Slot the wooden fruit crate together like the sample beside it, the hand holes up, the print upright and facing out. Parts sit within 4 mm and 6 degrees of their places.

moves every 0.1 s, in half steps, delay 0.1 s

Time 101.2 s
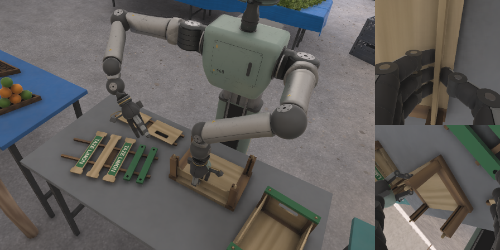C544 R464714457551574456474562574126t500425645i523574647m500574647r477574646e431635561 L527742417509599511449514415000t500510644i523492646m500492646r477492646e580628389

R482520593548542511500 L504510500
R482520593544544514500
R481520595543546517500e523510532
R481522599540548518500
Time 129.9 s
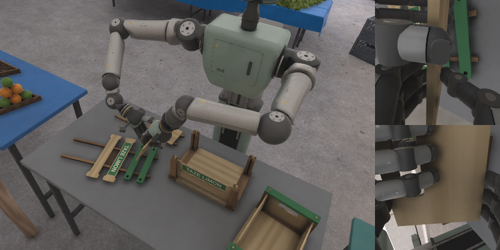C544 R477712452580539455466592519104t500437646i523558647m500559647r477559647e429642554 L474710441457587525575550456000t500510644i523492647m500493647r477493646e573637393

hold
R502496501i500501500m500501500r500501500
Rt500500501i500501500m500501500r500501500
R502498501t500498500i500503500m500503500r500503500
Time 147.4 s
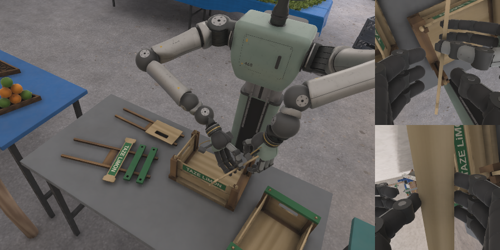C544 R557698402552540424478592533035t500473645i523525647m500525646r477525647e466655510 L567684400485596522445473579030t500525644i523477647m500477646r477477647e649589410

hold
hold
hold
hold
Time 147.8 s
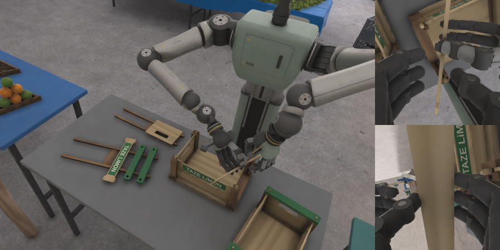C544 R558698403552540424477592532035t500473645i523525647m500525646r477525647e466655510 L568683400485596522445473579030t500525644i523477647m500477646r477477647e650588410

L497518512498500499500t500499500i500503499m500501500r500502500
L492538523497500497500t500496500i500506499m500504500r500505500
L490544522r500505500
L490540517499500497500t500496500i500505500m500504500r500505500
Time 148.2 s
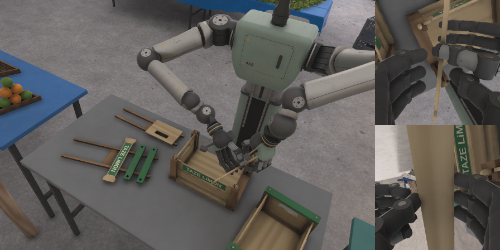C544 R558698403552540424477592532035t500473645i523525647m500525646r477525647e466655510 L567689403486597521445475580026t500523644i523481646m500479646r477480647e648590409

L491534516t500496500i500504500m500504500r500505500
L494526513t500496500i500504500m500504500r500505500
L499514508t500496500i500505500m500504500r500505500
Lt500496500i500504500m500504500r500505500
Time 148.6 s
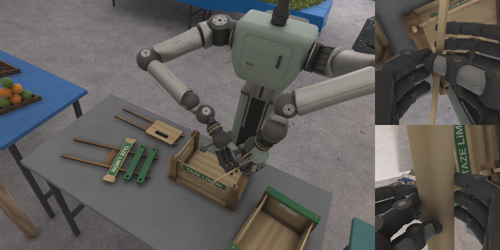C544 R558698403552540424477592533035t500473645i523525647m500525646r477525647e466655510 L565696406487597521445476580017t500519644i523486646m500484646r477486647e644594407

Lt500496500i500505500m500504500r500505500
Lt500496500i500505500m500504500r500505500
Lt500496500i500505500m500504500r500506499
Lt500496501i500500499m500504501r500501500
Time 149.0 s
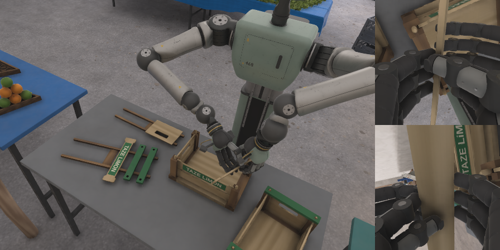C544 R558698403552540424477592532035t500473644i523525647m500525646r477525647e466655510 L565696406487597521444476580008t500514644i523491647m500489646r477491647e644594407

Lt500496500i500499499m500504500
Lt500501500i500499500m500505500
Lt500495498i500504499m500503498r500505498
Lt500485493i500509497m500508496r500511496
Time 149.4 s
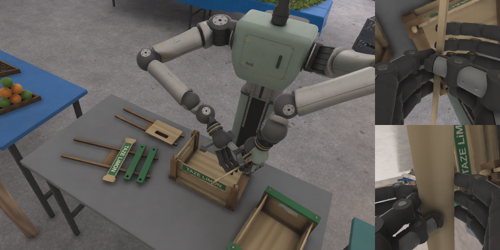C544 R558698403552540424477592532035t500473644i523525647m500525646r477525647e466655510 L565696405487597521445476580003t500513645i523490647m500491647r477491647e644594407

Lt500476486i500514494m500513493r500515493
Lt500475485i500514494m500514493r500515493
Li500514494r500515493
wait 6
R502496501t500514496i500491498m500492498r500492498 L501494503
R501492503t500499500i500499500m500499500r500499500 L499490502
R501492503i500501500m500501500r500501500
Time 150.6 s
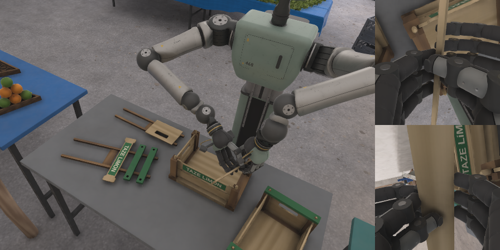C544 R558697403552540425477592533035t500472645i523525647m500525646r477525647e466654510 L565696405487597520444476580000t500510644i523492646m500492646r477493647e644594407

L501494503
Rt500501500i500501500m500501500r500501500
Rt500500499i500501500m500501500r500501500 L501498503
Rt500496500i500505500m500506500r500505500
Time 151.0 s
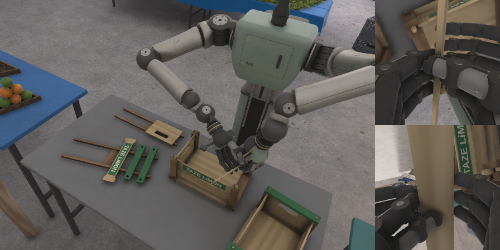C544 R557696403552540424477592532039t500470645i523527647m500527647r477526647e466654510 L565695406487597520444476580000t500510644i523492646m500492646r477493646e644593407

R499498506t500491500i500509500m500509500r500509500
R480488530t500487500i500511500m500511500r500511500
R458480558497498501500t500487500i500511499m500511500r500512500
R433482575494492504500t500488500i500511499m500511500r500512500
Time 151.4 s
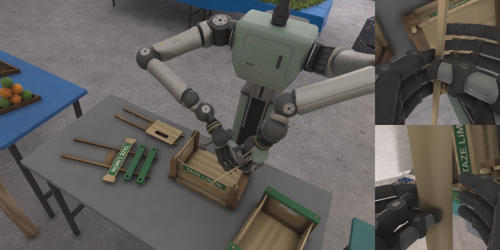C544 R556696405552540424477592533054t500463645i523535647m500535647r477534647e464653513 L565695405487597521445476580000t500510644i523492646m500492646r477493646e644593407

R413492581490484507500t500489500i500511500m500511500r500512500 L500500509498504499500
R400504580488480508500t500489500i500512500m500512500r500511500 L495510535490518502500t500476487i500515493r500515493
R395514576485478509500t500488500i500512500m500512500r500511500 L489518563485534504500
R393518572482476510500t500490500i500510500m500510500r500509500 L484520578478550505500
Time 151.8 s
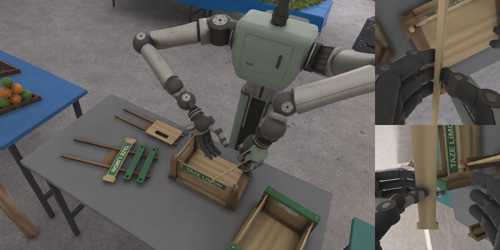C544 R538694422557537427471592524081t500450645i523548647m500548647r477549647e458648537 L564696408488597519449478583000t500510644i523492646m500492646r477493646e643593407

R395520571481474509500t500494500e502474578 L485518581476558505500
R400520567483476508500 L486516579475560502500
R408518562484480506500 L488514576476560500500
R422516555487484505500 L489514574477560498500e424474536
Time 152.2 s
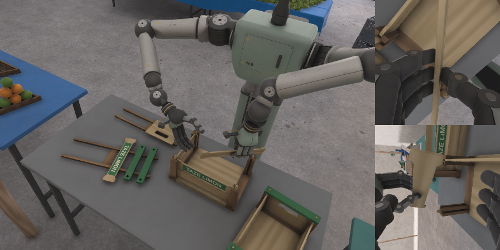C544 R515698437567533434461592506099t500441645i523558647m500558647r477557647e458642556 L561700425490599506488492599000t500510644i523492646m500492646r477493646e633589411

R436512545491488505500 L488516576477560496500e417476543
R449508534494492504500 L489518578478556495500
R462506527495494502500 L489520572482548496500
R482502516 L493526554488534497500
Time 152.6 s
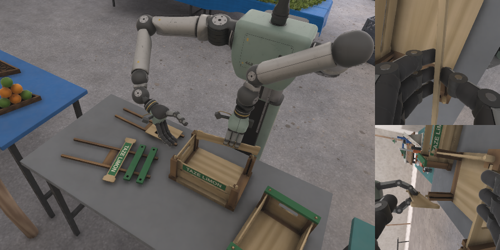C544 R500702447572530438458591495099t500441645i523558647m500558647r477557647e460641563 L558704441493600493532509594000t500510644i523492646m500492646r477493646e615584420

R498500504 L498530534493520497500
L502518516
L503504503500502500500
hold
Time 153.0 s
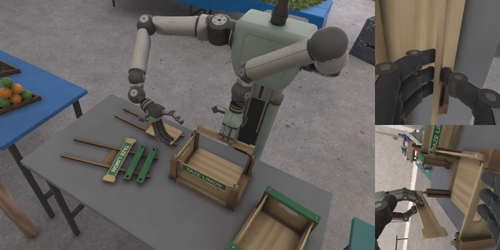C544 R497702449573529438458591493100t500441645i523558647m500558647r477557647e460641564 L556709449494599488549514586000t500510644i523492646m500492646r477493646e604585425

hold
hold
hold
hold
R504498500
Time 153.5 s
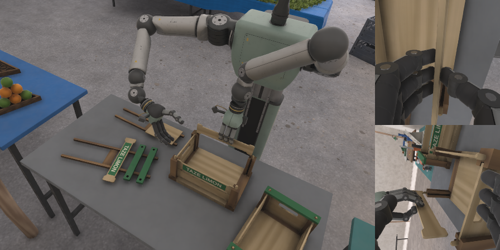C544 R497702449573529438458591493100t500441645i523558647m500558647r477557647e460641564 L556709449494599488549514586000t500510644i523492646m500492646r477493646e605585425

hold
hold
hold
L504500511499502502500
L507502519499504502500
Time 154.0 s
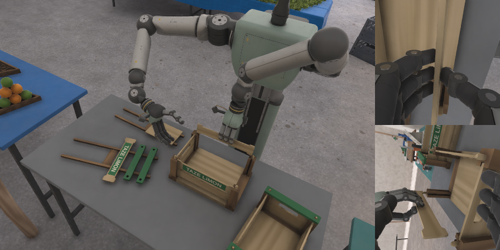C544 R497702449573529438458591493100t500441645i523558647m500558647r477557647e460641564 L556709449494599488549514586000t500510644i523492646m500492646r477493646e605585425

L507508514499504502500
L504516506
L504518502
L502514501
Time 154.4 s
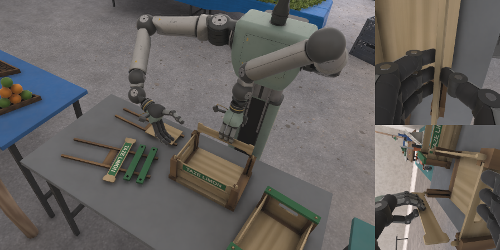C544 R497702449573529438458591493100t500441645i523558647m500558647r477557647e460641564 L557712452492599488551514585000t500510644i523492646m500492646r477493646e603587425

L502512501
L502512501
L502512501
L502512501
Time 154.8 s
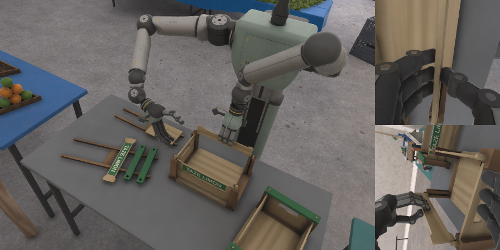C544 R497702449573529438458591493100t500441645i523558647m500558647r477557647e460641563 L557715452492599488551514585000t500510644i523492646m500492646r477493646e601589425

L504514500
L502516501
hold
hold
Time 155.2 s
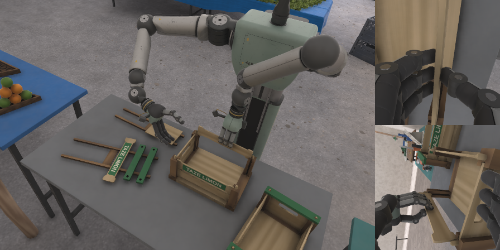C544 R497702449573529438458591493100t500441645i523558647m500558647r477557647e460641563 L557718451492599488551515585000t500510644i523492646m500492646r477493647e600591424

hold
L506500501
R497500501501500503500t500504500i500499500m500499500 L506504501
R467512500509500515500t500507500i500496500m500496500r500496500 L504522500
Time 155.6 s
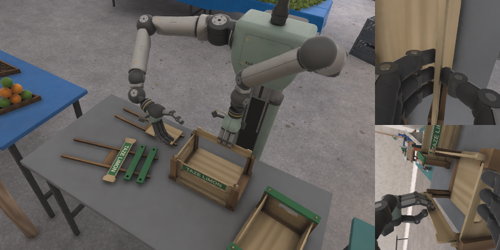C544 R497702449573529438458591493100t500441645i523558647m500558647r477557647e460641564 L557718452492599488551514585000t500510644i523492646m500492646r477493647e599592424

R435526499518498528500t500510500i500493500m500493500r500493500 L504542500t500477487i500516492m500513494r500516492
R410534494527498538500t500510500i500490500m500490500r500490500 L505554498499500497500e471540502
R402536493533498548500i500489500m500489500r500489500 L503558497e470542504
R405534496538496552500t500505500i500489500m500489500r500490500 L504556500e474546499
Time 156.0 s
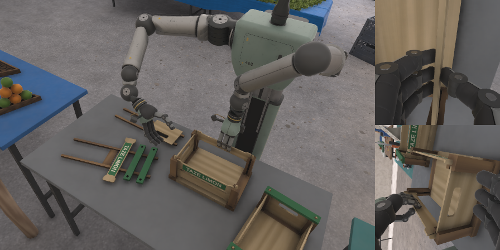C544 R484708449566549443443582503084t500450645i523551647m500551647r477551647e459639559 L557725452493599487551514585000t500510644i523492646m500492646r477493646e596597424

R409532498541494556500t500504500i500496500m500496500r500496500 L504556500498498499500e482560487
R411534497541494556500t500505500i500496500m500496500r500496500e493462398 L504556500e489570482
R410534494541494554500t500502500i500496499m500496499r500496499 L504554500e488562488
R407536493541494554500t500497500i500499500m500499500r500499500 L504542500
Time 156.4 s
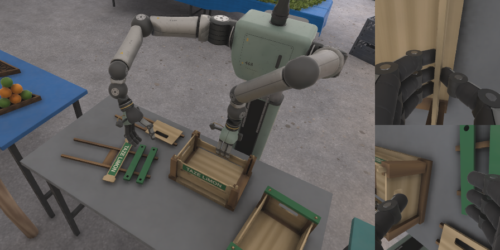C544 R463717449542584464416550520070t500455645i523543647m500543647r477543647e457632543 L557737451494599487550514585000t500510644i523493646m500493646r477493646e592609422

R408538495540492551500t500499500i500499500m500499500r500499500 L504532500
R416538497533494543500t500501500 L504518500
R431536497525496533500t500512499i500494500m500494500r500494500 Lt500476486i500514494m500514494r500515493
R455538497517496521500t500501500i500499500m500499500r500500499
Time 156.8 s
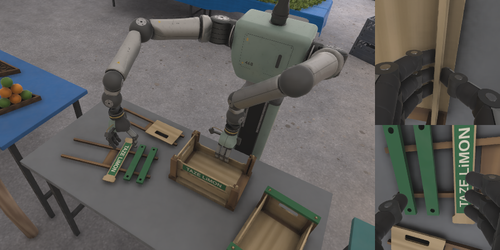C544 R442725448510599491404512525069t500454645i523541647m500541647r477541647e460628519 L557742452493599487550515585000t500510644i523492646m500493646r477493646e590614421

R477538498509498513500t500501500r500501500e514510454
R493524501i500503500m500503500 L505512498
R500506500i500502500m500502500
hold
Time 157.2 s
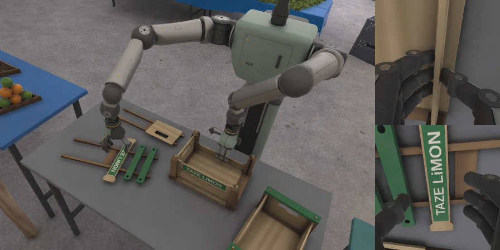C544 R435733448500600500403500524064t500458645i523539647m500539647r477540647e463629510 L557743452493599487550515585000t500510643i523492646m500492646r477493646e591614421

hold
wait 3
R504498500
hold
hold
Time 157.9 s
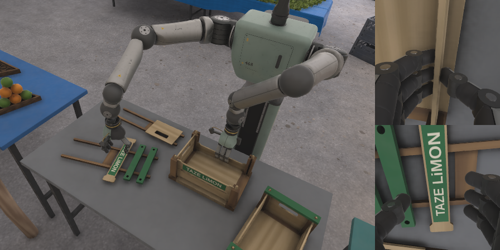C544 R435733448500600500403500524065t500458645i523540647m500540647r477540647e463629510 L557743452493599487550515585000t500510643i523492646m500492646r477493646e591614421

hold
L503498499500500500500
hold
hold
L502500501
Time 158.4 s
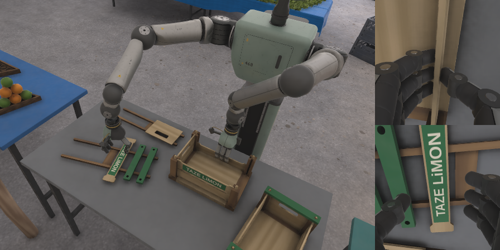C544 R435733448500600500403500524065t500458645i523540647m500540647r477540647e463629510 L557742452493599487551515585000t500510643i523492646m500492646r477493646e591614421

hold
L504498502
hold
hold
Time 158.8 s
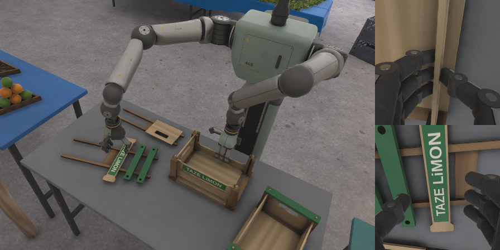C544 R435733448500600500403500524065t500458645i523540647m500540647r477540647e463629510 L557742452493599487551515585000t500510643i523492646m500492646r477493646e591614422

hold
R504528502t500501500i500499500m500499500r500499500 Lt500480490i500512495m500511495r500512495
R505556504t500505500i500495500m500495500r500495500 Lt500492496i500505498m500504498r500505498
R505566504t500508500i500492500m500492500r500492500 Lt500501500i500500499m500499500r500499500
